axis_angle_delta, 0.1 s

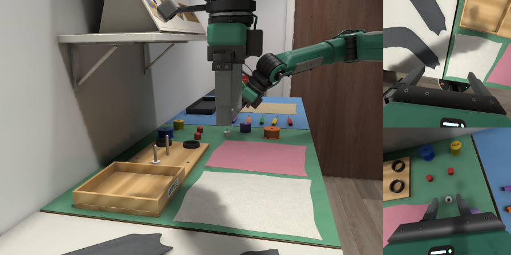R 642 -365 63, 61 0 -80, -2 -100 -1, 45. L 559 241 214, 0 0 -100, 0 -100 0, 110. Base. Camera 490 748 313, 24 -94 -24, -97 -24 -2

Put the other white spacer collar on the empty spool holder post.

right position: 0.7 0.0 -1.6
left position: 0.0 0.0 0.0; rotation: -0.39 -0.92 0.01 0.1
base: 0.0 0.0 0.0
